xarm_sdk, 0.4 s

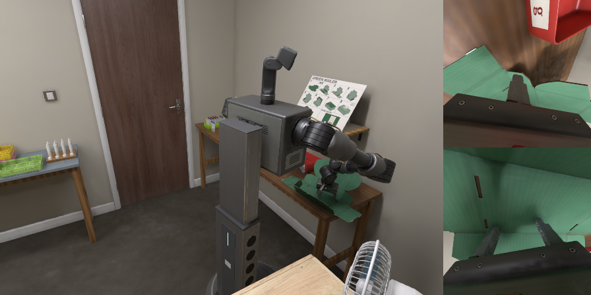R 476 -134 18, 39 11 -92, -29 96 0, 76. L 541 88 69, 28 -43 -86, 65 -57 50, 0. Base. Camera -824 -777 928, 56 72 -41, 78 -62 -1
right.set_servo_cartesian([475.6, -134.4, 17.7, -179.9, 23.8, -163.3])
right.set_gripper_position(589)
left.set_servo_cartesian([541.1, 87.7, 68.7, 149.6, 6.8, 44.6])
left.set_gripper_position(0)
base.move(0.0, 0.0, 0.0)

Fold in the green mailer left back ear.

right.set_servo_cartesian([474.5, -135.1, 10.9, -179.9, 23.3, -163.0])
right.set_gripper_position(590)
left.set_servo_cartesian([602.4, 71.6, 30.9, 147.6, 5.3, 45.4])
left.set_gripper_position(3)
